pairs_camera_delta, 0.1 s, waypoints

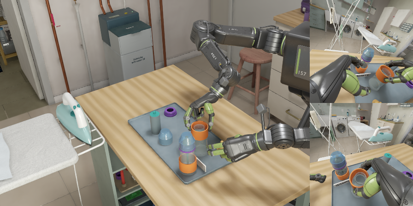R 167 92 1385, -3 100 1, -98 -3 18, 56, tips 14 11 124, 24 82 125, 6 82 125, -10 42 56, -22 42 51. L 227 145 1294, -39 10 92, 86 -32 40, 72, tips 15 -4 124, 24 -90 125, 6 -90 125, -10 -40 66, -22 -39 59. Base. Camera 1774, -8 -84 -54

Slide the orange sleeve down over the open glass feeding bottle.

R: position x=+0 y=+0 z=+0 rotation rx=+0.1 ry=-0.1 rz=+0.0 grip=-15 thumb thumb_x=+5 thumb_y=+45 thumb_z=-13 index index_x=-2 index_y=-25 index_z=-5 middle middle_x=-1 middle_y=-24 middle_z=-7 ring ring_x=+1 ring_y=+0 ring_z=+1 little little_x=+0 little_y=+0 little_z=+0 | L: position x=+0 y=+0 z=+0 rotation rx=-0.4 ry=+0.0 rz=-0.7 grip=-1 thumb thumb_x=+0 thumb_y=+0 thumb_z=+0 index index_x=+0 index_y=+0 index_z=+0 middle middle_x=+0 middle_y=+0 middle_z=+0 ring ring_x=+0 ring_y=+0 ring_z=+0 little little_x=+0 little_y=+0 little_z=+0 | base forward=+0 left=+0 turn_left=+0.0
